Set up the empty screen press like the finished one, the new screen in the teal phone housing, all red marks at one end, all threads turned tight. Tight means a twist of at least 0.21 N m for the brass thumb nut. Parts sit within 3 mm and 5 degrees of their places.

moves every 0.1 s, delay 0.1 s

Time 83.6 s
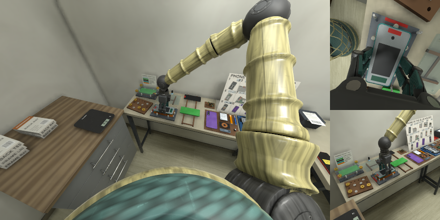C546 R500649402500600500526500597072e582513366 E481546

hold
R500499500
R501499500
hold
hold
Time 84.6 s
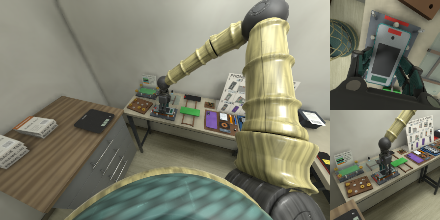C546 R500651402500600500526500596072e581514367 E481546

R500507499
R500506499
R500504500
hold
hold
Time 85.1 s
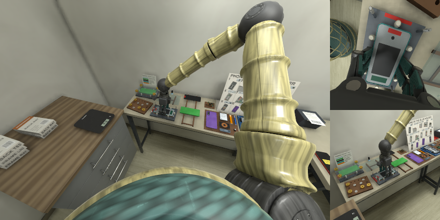C546 R500654402500600500526500596072e580516368 E481546

R500501500
R500500500500500500510
R500500500500500500508
hold
hold
R500498500
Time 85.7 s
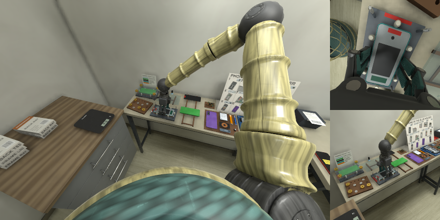C546 R500654402500600500526500596080e580515368 E481546

R500490500
R501480500
R507469505
R517465511
R531475522501500500500
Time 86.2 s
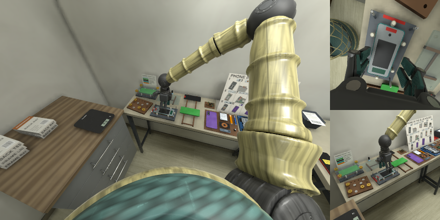C546 R503644404500600500526500596080e585512365 E481546

R544491530502500499497e531502490
R550500534502500499500e531507492
R550501534502500499500
R550500534502500499500
R550500534502500498500
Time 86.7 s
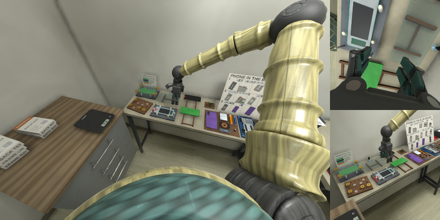C546 R526641420500600503526497596077e602514360 E481546

R549500534503500498500
R549500534503500499497
R550499533502501499500
R549501532502501499496e516512496
R543510529502500499500
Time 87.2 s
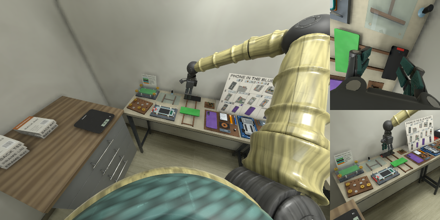C546 R552640439501600506527494596077e616522356 E481546

R534519523502500499500
R520523514
R506521505
R499512499
R498505499
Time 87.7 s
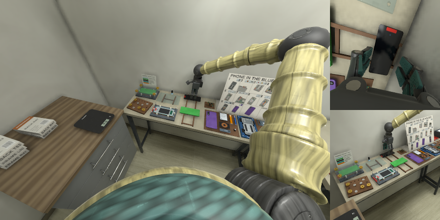C546 R565650448502600508527492596073e619530358 E481546

hold
hold
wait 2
R498498499
hold
R498499499
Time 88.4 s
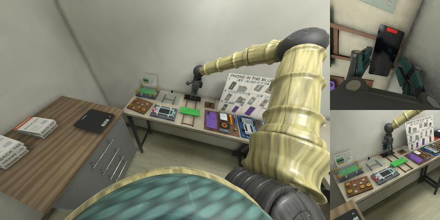C546 R564650447502600508527492596073e619530358 E481546

hold
hold
hold
R498507500
R497515501
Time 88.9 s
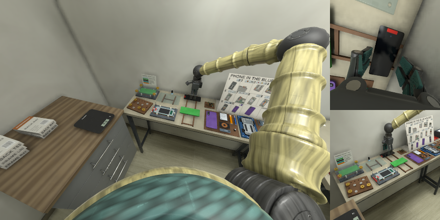C546 R564651447502600508527492596073e619530358 E481546

R497516501
R498512500
R499509499
R500507499
R499504500
